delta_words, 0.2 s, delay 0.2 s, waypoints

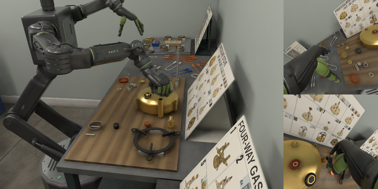R 55 488 901, 0 100 0, 86 0 -52, 3, tips 18 33 106, 18 59 108, 7 44 66, -10 42 59, -22 41 54. L -77 312 1299, 0 100 0, -100 0 -1, 96, tips 15 12 123, 21 -106 124, 4 -106 125, -13 -107 122, -28 -104 102. Base. Camera 601, -3 46 89, 100 5 0

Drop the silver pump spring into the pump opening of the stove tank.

R left 1 down 2 tipaway 0 close 3t500501499i500497498m500499500r500500500l501500500 L right 0 tipaway 0 B501500500
